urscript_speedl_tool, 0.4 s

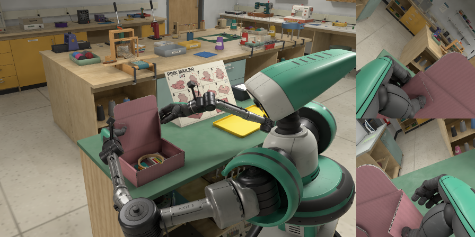R -72 565 1190, -79 48 -38, -38 10 92, 49, tips 15 15 124, 21 78 125, 4 79 125, -13 80 122, -28 82 109. L -219 558 1085, 46 15 88, 89 -7 -45, 3, tips 18 -36 122, 18 -54 125, 5 -54 126, -12 -57 121, -26 -61 110. Base. Camera 734, 0 43 90, 100 0 0

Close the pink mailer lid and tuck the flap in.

speedl(in_tool([0.031, -0.004, 0.064, 0.36, -0.05, -0.19]), a=5) # right
rq_move(255) # right
set_thumb([0.003, 0.062, -0.019]) # right
set_index([-0.003, -0.043, -0.007]) # right
set_middle([0.003, -0.028, -0.005]) # right
set_ring([0.000, -0.017, 0.000]) # right
set_little([0.000, -0.019, 0.000]) # right
speedl(in_tool([-0.001, 0.001, -0.001, 0.00, 0.00, 0.00]), a=5) # left
rq_move(255) # left
set_thumb([0.000, 0.000, 0.000]) # left
set_index([0.000, 0.000, 0.000]) # left
set_middle([0.000, 0.000, 0.000]) # left
set_ring([0.000, 0.000, 0.000]) # left
set_little([0.000, 0.000, 0.000]) # left
set_base([0.000, 0.000, 0.000])
